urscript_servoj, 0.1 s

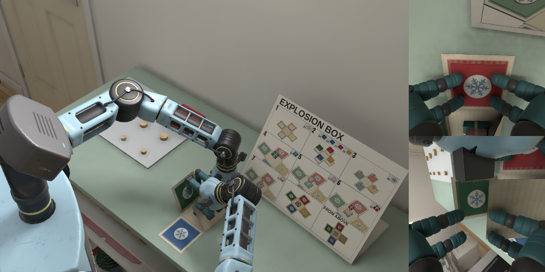R joints 67 7 -74 69 -72 68 -65, 443 153 83, -31 69 -65, 27 -59 -76, 30, tips 19 -23 109, 19 23 109, -19 23 109, -19 -23 109. L joints 93 29 -114 74 -81 69 -23, 555 178 -4, 0 0 -100, 43 -90 0, 35, tips 19 25 110, 19 -25 110, -19 -25 110, -19 25 110. Torso joints 634. Base. Camera 119 -651 1121, 30 67 -68, 92 -40 0
servoj([1.1743, 0.1250, -1.2926, 1.1995, -1.2617, 1.1793, -1.1274]) # right
rq_move(187) # right
set_thumb([0.019, -0.023, 0.109]) # right
set_index([0.019, 0.023, 0.109]) # right
set_middle([-0.019, 0.023, 0.109]) # right
set_ring([-0.019, -0.023, 0.109]) # right
servoj([1.6181, 0.5132, -1.9901, 1.2853, -1.4181, 1.2008, -0.3949]) # left
rq_move(176) # left
set_thumb([0.019, 0.025, 0.110]) # left
set_index([0.019, -0.025, 0.110]) # left
set_middle([-0.019, -0.025, 0.110]) # left
set_ring([-0.019, 0.025, 0.110]) # left
set_torso([0.634])
set_base([0.000, 0.000, 0.0000])

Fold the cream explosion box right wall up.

servoj([1.2266, 0.1339, -1.3173, 1.2124, -1.2909, 1.2120, -1.0803]) # right
rq_move(186) # right
set_thumb([0.019, -0.023, 0.110]) # right
set_index([0.019, 0.023, 0.110]) # right
servoj([1.6107, 0.5102, -1.9940, 1.2809, -1.4227, 1.1931, -0.3945]) # left
rq_move(174) # left
set_thumb([0.019, 0.027, 0.110]) # left
set_index([0.019, -0.026, 0.110]) # left
set_middle([-0.019, -0.029, 0.113]) # left
set_ring([-0.019, 0.029, 0.113]) # left
set_base([0.000, 0.000, 0.0002])
